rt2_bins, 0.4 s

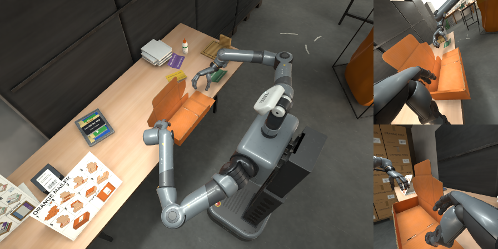R 538 -233 1028, -24 70 -68, 82 52 24, 54, tips 16 12 123, 27 82 124, 6 82 124, -16 82 121. L 510 159 1057, 1 -7 -100, -47 88 -7, 96, tips 17 13 121, 29 -107 123, 6 -108 124, -18 -108 121. Base. Camera 10 598 2237, 32 -40 -86, -82 -57 -4

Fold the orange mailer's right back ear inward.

0 138 123 113 150 164 92 101 128 127 128 128 129 128 128 129 128 128 129 128 138 78 115 137 125 85 0 128 128 129 128 129 127 128 129 128 128 128 128 128 128 128
